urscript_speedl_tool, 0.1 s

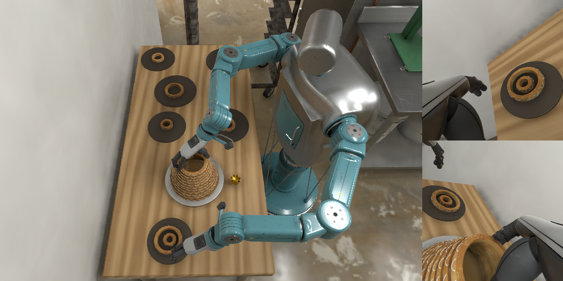R -64 939 505, -1 100 -1, -91 -1 -42, 96, tips 15 -14 122, 21 102 125, 5 103 125. L -43 1003 213, 0 100 0, 96 0 29, 96, tips 15 30 112, 21 -123 113, 4 -124 114. Base. Camera 1976, 0 84 54, 100 -1 0

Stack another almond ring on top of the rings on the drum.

speedl(in_tool([0.000, 0.000, 0.000, 0.00, 0.00, 0.00]), a=5) # right
rq_move(25) # right
set_thumb([0.000, 0.000, 0.000]) # right
set_index([0.000, 0.000, 0.000]) # right
set_middle([0.000, 0.000, 0.000]) # right
speedl(in_tool([0.000, 0.000, 0.000, 0.00, 0.00, 0.00]), a=5) # left
rq_move(0) # left
set_thumb([0.000, 0.000, 0.000]) # left
set_index([0.000, 0.000, 0.000]) # left
set_middle([0.000, 0.000, 0.000]) # left
set_base([0.000, 0.000, 0.00])
